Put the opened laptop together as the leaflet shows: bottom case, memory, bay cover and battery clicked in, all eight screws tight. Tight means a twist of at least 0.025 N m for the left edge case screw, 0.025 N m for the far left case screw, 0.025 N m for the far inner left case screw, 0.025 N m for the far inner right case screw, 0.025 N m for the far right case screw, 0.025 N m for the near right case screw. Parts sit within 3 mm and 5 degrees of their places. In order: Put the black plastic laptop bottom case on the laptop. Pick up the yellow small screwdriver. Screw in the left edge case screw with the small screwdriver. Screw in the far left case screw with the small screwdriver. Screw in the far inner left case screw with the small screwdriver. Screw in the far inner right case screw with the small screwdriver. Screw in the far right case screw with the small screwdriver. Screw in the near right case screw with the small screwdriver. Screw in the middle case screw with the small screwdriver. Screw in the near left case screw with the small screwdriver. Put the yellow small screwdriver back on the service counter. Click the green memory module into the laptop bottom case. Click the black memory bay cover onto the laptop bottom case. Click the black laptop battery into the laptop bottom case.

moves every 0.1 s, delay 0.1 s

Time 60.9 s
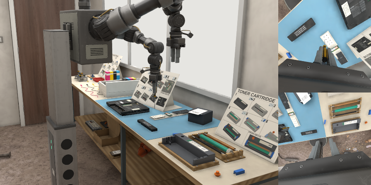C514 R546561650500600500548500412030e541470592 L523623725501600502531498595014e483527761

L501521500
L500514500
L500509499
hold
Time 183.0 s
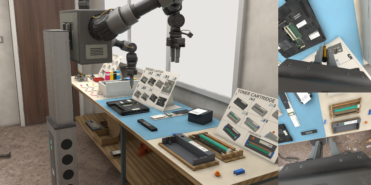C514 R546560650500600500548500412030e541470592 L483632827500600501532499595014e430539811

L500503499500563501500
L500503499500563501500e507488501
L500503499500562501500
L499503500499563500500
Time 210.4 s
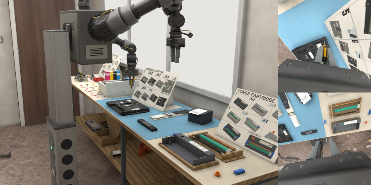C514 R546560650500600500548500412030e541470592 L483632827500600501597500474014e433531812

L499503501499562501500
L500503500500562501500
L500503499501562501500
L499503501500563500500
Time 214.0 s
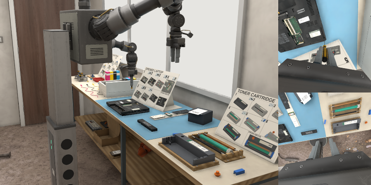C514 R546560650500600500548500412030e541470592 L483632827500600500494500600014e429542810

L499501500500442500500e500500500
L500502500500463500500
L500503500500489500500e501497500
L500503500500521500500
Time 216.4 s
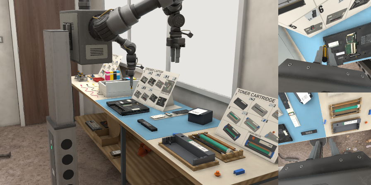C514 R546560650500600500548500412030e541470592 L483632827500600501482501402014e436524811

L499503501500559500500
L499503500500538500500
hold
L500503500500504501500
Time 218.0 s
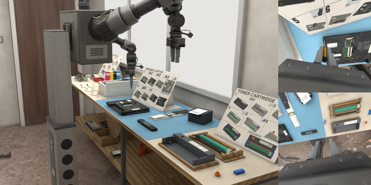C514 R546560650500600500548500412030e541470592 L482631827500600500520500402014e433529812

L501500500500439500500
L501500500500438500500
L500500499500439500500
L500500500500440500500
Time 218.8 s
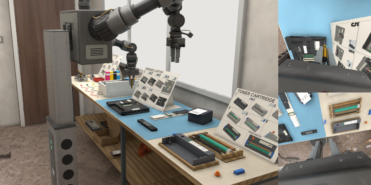C514 R546560650500600500548500412030e541470592 L483631827500600500594500534014e430538811

L500500499500439500500
L500500500500439500500
L500500501500439500500
L500500501500439500500e500502499
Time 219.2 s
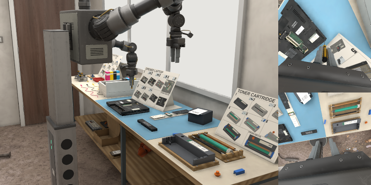C514 R546560650500600500548500412030e541470592 L483631827500600500536500593014e429541810

L500501501500439500500
L500500501500439500500e500500499
L499501500500443500500
L499502500500462499500
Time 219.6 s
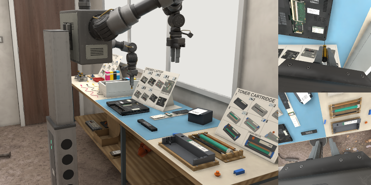C514 R546560650500600500548500412030e541470592 L483632828500600500454499589014e430543810

L500504499500488500500
L500503500500521500500e502495501
L500503500500546500500
L500503499500559500500
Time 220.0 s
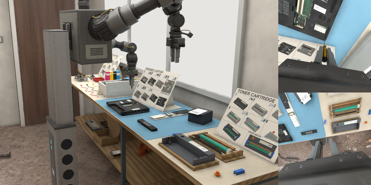C514 R546560650500600500548500412030e541470592 L483632827500600500451500587014e430543809

L501503499500562501500
L499503500500562500500
L499503499500563500500
L499503499500562500500
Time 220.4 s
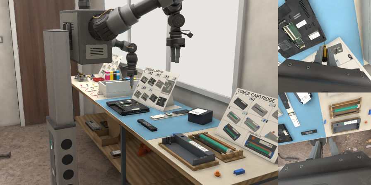C514 R546560650500600500548500412030e541470592 L483632827500600500532500595014e430539810

L500503499500562501500e507487501
L500503499500563501500
L500503499500563501500
L498503499500562500500
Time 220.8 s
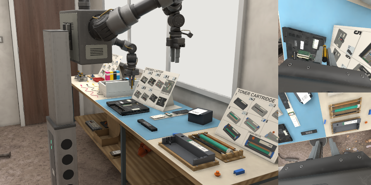C514 R546560650500600500548500412030e541470592 L483632827500600501593500537014e432535811

L499503501499562500500
L498503501499563500500
L498503500500562500500
L499503499501563500500
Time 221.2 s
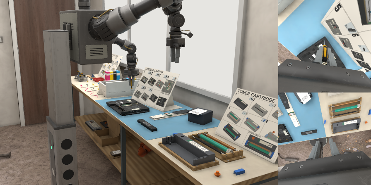C514 R546560650500600500548500412030e541470592 L483632827500600500589500454014e433531811

L500503500500562501500
L500503500500562501500
L499503500500563500500
L499503500500562500500e503493499
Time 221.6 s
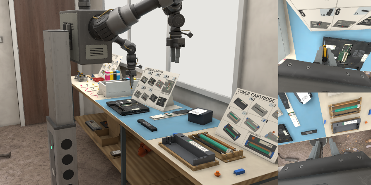C514 R546560650500600500548500412030e541470592 L483632827500600501523501403014e435527811

L499503502499562500500e503498499
L500503502499562501500e502502498
L500503500500558501500
L499503499501539500500
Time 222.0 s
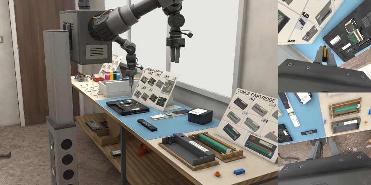C514 R546560650500600500548500412030e541470592 L483632828500600500442500418014e436525811

L499503500500517500500
hold
hold
hold
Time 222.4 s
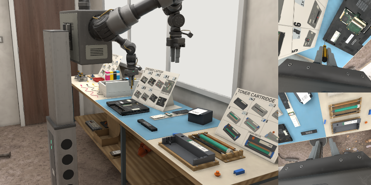C514 R546560650500600500548500412030e541470592 L482632828500600500425500434014e436524811

hold
hold
L500500500
L499498500500496500500
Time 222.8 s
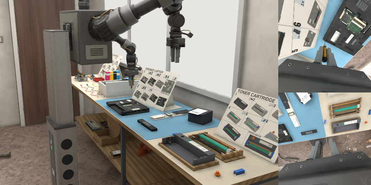C514 R546560650500600500548500412030e541470592 L483632828500600500425500434014e436524811

L499498499500477500500
L500498499500455500500
L500499499500443500500
L499500499500439500500
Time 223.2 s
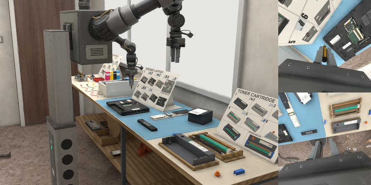C514 R546560650500600500548500412030e541470592 L482632827500600500457500409014e435525812

L500500499500439500500
L500500500500439500500
L501500500500439500500
L501500500500439500500
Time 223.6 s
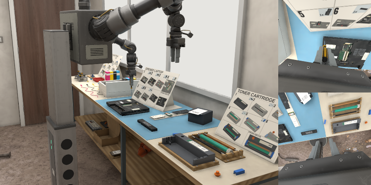C514 R546560650500600500548500412030e541470592 L483632827500600500541500409014e433530812

L501500499500440500500
L500500499500438500500
L500500500500439500500
L500500500500439500500
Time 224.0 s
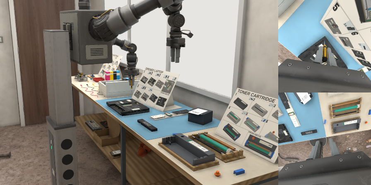C514 R546560650500600500548500412030e541470592 L483632827500600500596500471014e431535811

L500500500500439500500
L501500500500439500500
L501500500500439500500
L500500500500440500500e499506498
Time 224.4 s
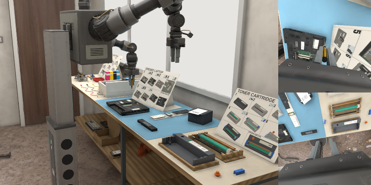C514 R546560650500600500548500412030e541470592 L483632827500600500585500553014e430539811

L500500501500439500500
L500500501500439500500
L500501500500439500500e500503499
L500500500500438500500
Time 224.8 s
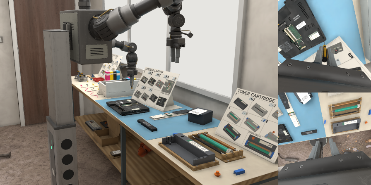C514 R546560650500600500548500412030e541470592 L483632827500600500516500599014e430542810

L500499501500439500500e499498500
L499501500500442500500
L499501500500463499500
L499503500500485500500
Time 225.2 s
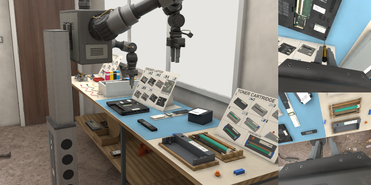C514 R546560650500600500548500412030e541470592 L483632828500600500439500579014e430542810

L500502500
hold
hold
hold
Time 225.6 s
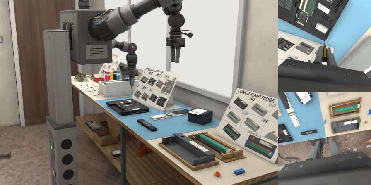C514 R546560650500600500548500412030e541470592 L483632828500600500434500575014e430543809

hold
hold
hold
L499503500500502500500
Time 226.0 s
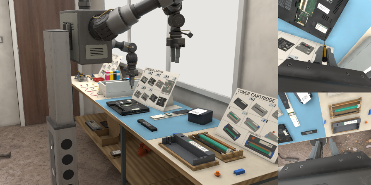C514 R546560650500600500548500412030e541470592 L483632828500600500434500575014e430543809

L499503500500507500500
L499503500500515500500
L499503500500525500500
L500503501499534500500
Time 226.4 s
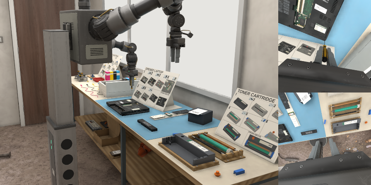C514 R546560650500600500548500412030e541470592 L483632827500600501445500584014e429543810

L501504500500543501500
L501503500500550501500
L500503500500554500500
L499503499500554500500
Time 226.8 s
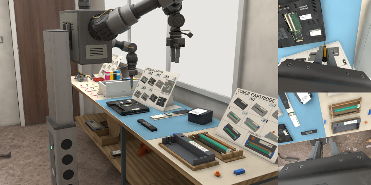C514 R546560650500600500548500412030e541470592 L483632827500600500503500600014e431541810

L499503499500554500500
L499504499500555500500
L499503499500554500500
L499503500500555500500
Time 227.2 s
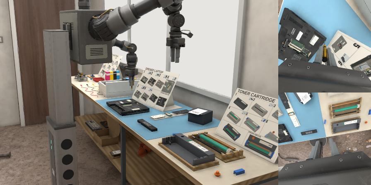C514 R546560650500600500548500412030e541470592 L483632827500600500570499572014e430538811

L500503499500555501500
L500503500500554501500
L500503500500555501500
L499503501499555500500
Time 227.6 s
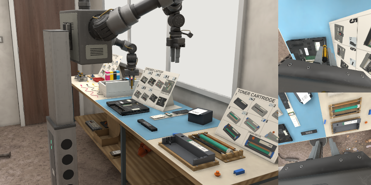C514 R546560650500600500548500412030e541470592 L483632827500600500600500504014e431535811

L499503500500554500500
L499503500500554500500
L499504500500555500500
L499504500500554500500
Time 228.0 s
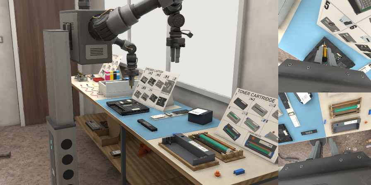C514 R546560650500600500548500412030e541470592 L483632827500600500576500435014e433532811

L499503500500554500500
L499503500500555500500
L500503500500554501500
L500503500500555501500
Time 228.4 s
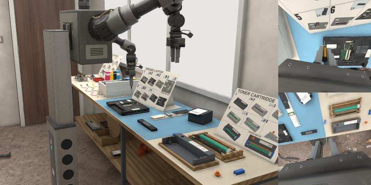C514 R546560650500600500548500412030e541470592 L482632827501600500512500401014e433528812

L500503500500555501500
L499504500500554500500
L499503501499553500500
L499503501499536500500
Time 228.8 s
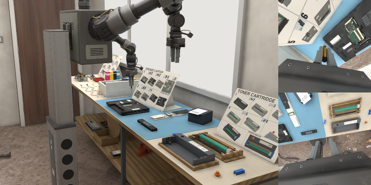C514 R546560650500600500548500412030e541470592 L482632827501600501441501419014e436524811

L500503500500516501500
L500503500500504501500
hold
hold
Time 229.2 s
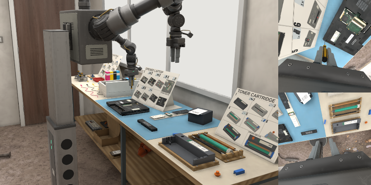C514 R546560650500600500548500412030e541470592 L483632828500600500425500434014e437523811

L499501500
L499499500500497500500
L499498499500477500500e493508503
L499498499500455500500
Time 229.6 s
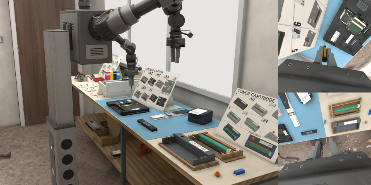C514 R546560650500600500548500412030e541470592 L482632828500600500428500431014e437523811

L499499499500442500500
L500500500500440500500
L501500499500440500500
L501500499500440500500e497508500
